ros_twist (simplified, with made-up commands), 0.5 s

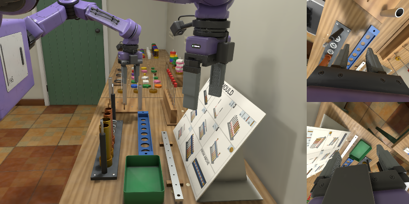R 602 -349 329, 0 0 -100, -77 -64 0, 94. L 501 238 203, 0 -1 -100, 96 27 -1, 44. Base. Camera 408 -809 498, 17 92 -35, 98 -18 2

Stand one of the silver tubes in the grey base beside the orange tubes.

right_twist: {linear: {x: 0.000, y: 0.000, z: 0.000}, angular: {x: 0.00, y: 0.00, z: 0.00}}
right_gripper: {position: 0.094}
left_twist: {linear: {x: 0.094, y: 0.192, z: -0.036}, angular: {x: 0.01, y: 0.01, z: 0.00}}
left_gripper: {position: 0.047}
cmd_vel: {linear: {x: 0.000, y: 0.000}, angular: {z: 0.000}}
